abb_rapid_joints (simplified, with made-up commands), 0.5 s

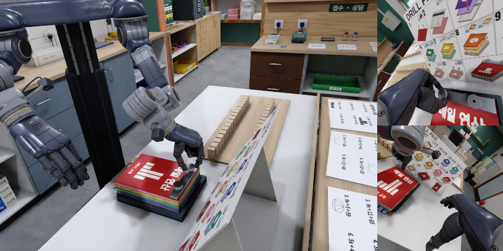R joints 23 66 -51 76 58 -80 -8, 605 -79 201, 1 0 -100, 73 69 0, 96, tips 15 -12 123, 21 106 124, 4 106 125, -13 107 122, -28 104 102. L joints 9 49 -35 68 -12 -115 92, 574 235 89, 0 0 -100, -15 -99 0, 10, tips 15 -28 124, 15 -63 125, 7 -44 70, -10 -40 62, -21 -40 56. Torso joints 573. Base. Camera 1156 34 562, -83 29 -48, 36 93 -6
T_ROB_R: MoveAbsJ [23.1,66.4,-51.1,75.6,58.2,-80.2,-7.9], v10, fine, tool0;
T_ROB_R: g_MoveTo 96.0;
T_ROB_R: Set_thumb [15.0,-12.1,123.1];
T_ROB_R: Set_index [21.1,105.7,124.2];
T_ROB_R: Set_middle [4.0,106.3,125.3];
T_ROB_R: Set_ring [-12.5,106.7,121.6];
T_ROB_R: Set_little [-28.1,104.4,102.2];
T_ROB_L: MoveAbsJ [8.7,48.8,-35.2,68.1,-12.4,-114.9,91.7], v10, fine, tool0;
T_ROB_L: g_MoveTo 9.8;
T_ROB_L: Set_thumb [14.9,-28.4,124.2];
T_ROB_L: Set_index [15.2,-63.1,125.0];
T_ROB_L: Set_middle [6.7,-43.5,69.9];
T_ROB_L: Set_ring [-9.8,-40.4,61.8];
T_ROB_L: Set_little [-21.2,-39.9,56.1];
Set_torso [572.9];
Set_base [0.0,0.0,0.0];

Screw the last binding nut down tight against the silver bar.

T_ROB_R: Set_thumb [14.9,-12.0,123.1];
T_ROB_L: MoveAbsJ [26.6,38.7,-44.1,89.1,-2.0,-93.3,49.9], v200, fine, tool0;
T_ROB_L: g_MoveTo 0.0;
T_ROB_L: Set_thumb [16.8,-49.1,117.4];
T_ROB_L: Set_index [18.2,-43.1,118.2];
T_ROB_L: Set_middle [6.7,-43.5,65.9];
T_ROB_L: Set_ring [-9.7,-41.4,57.3];
T_ROB_L: Set_little [-20.9,-40.6,52.6];
Set_base [-0.1,0.1,0.0];
